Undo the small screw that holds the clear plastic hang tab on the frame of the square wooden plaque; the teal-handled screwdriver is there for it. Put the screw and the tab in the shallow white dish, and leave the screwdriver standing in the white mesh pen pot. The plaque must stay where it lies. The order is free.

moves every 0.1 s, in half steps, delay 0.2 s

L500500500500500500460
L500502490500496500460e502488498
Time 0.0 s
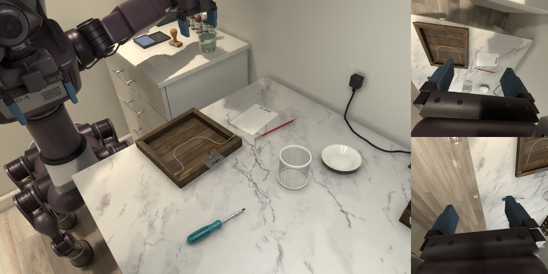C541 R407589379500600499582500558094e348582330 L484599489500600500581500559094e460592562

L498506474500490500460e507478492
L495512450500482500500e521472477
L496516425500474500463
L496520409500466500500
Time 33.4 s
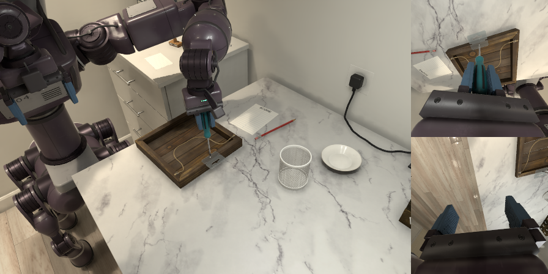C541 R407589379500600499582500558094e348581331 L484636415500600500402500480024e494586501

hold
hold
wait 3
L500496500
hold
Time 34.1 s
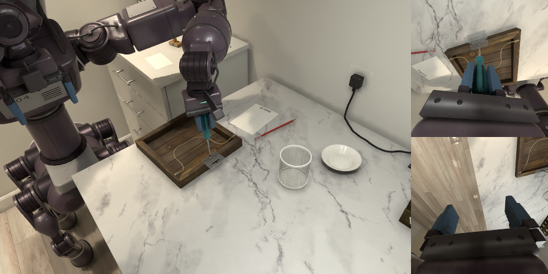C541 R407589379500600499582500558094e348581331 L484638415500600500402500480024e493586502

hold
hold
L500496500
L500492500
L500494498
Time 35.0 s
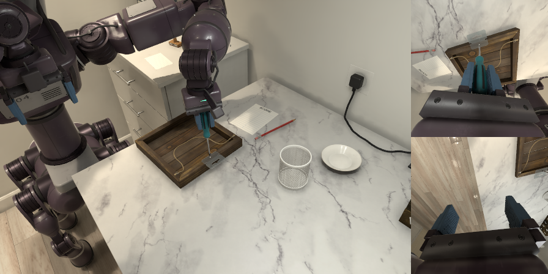C541 R407589379500600499582500558094e348581331 L484636415500600500402500480024e493586502

L498510500
hold
L500504500
hold
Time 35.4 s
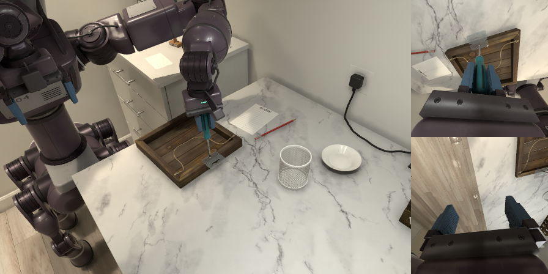C541 R407589379500600499582500558094e348581331 L484638415500600500402500480024e494586501

hold
L500496500
L500490500
L500490502
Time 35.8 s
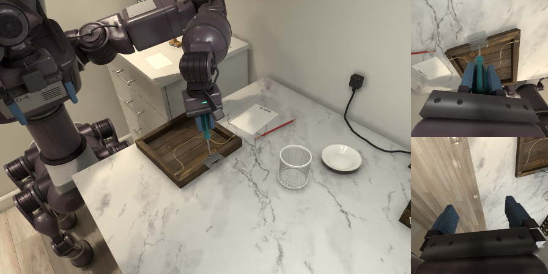C541 R407589379500600499582500558094e348581331 L484638415500600500402500480024e494586501

hold
L500500502
L500504500
L500508500
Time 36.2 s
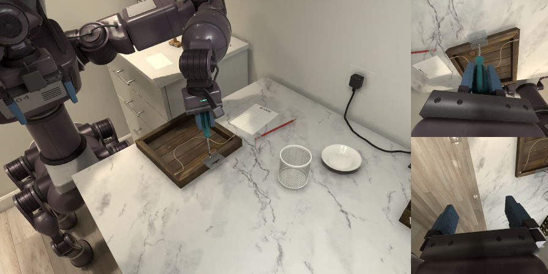C541 R407589379500600499582500558094e348581331 L484636415500600500402500480024e493586502

L500510500
hold
hold
hold
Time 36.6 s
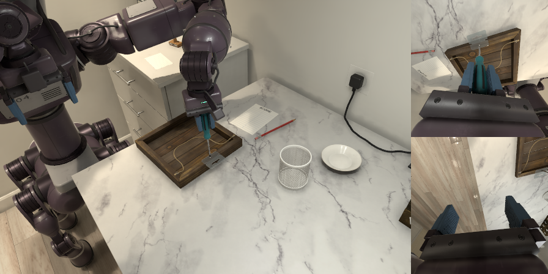C541 R407589379500600499582500558094e348581331 L484638415500600500402500480024e493586502

L500506500
L500510500
L500516500
L500520500500494500500
L500520498500454500500
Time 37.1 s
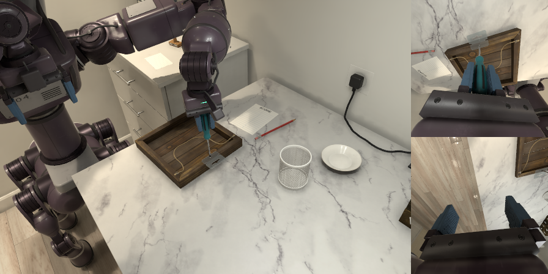C541 R407589379500600499582500558094e348581331 L484638415500600500402500480024e493586502

L502520498498412502500e500498500
L502520500498392502500e500498498
L500520502500388502500
L500520500500386502500
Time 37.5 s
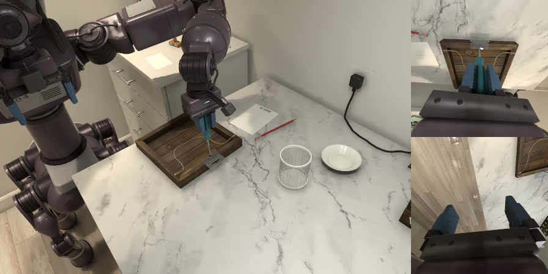C541 R407589379500600499582500558094e347582331 L484638415501600499419500441022e493586502

L500520500500386502500
L502520502500386502500
L502520502500386502500e500498500
L502520502500386502500e500496498
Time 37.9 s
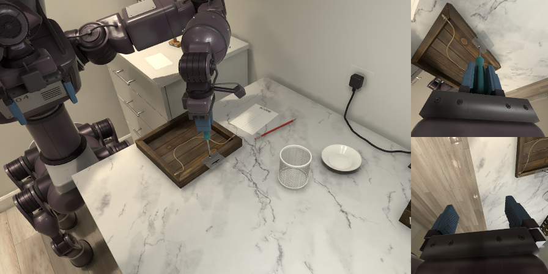C541 R407589379500600499582500558094e348582330 L483638415501600499489499401022e494586501

L502520502500386502500
L502520502500386502500
L502520502500386502500
L500520502502386502500
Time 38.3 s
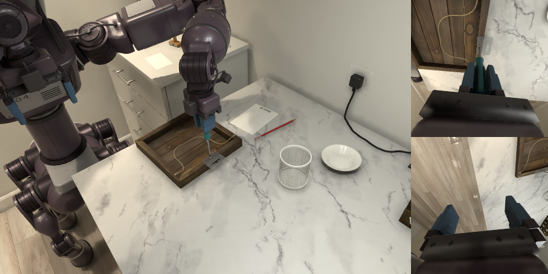C541 R407589379500600499582500558094e348582331 L484638415501600499567499426022e493585502

L500522502502394502500
L502522502502434502500
L503522503503474503500
hold
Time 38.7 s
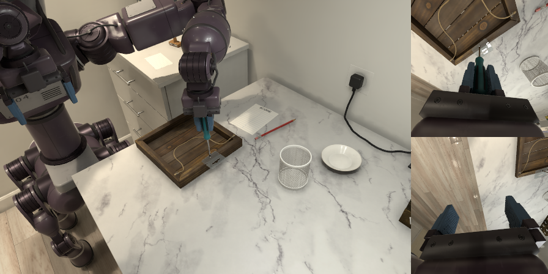C541 R407589379500600499582500558094e348582331 L484638414501600499600499493022e493585502

hold
L500516500
L499510496502494502500
L499510496502456502500
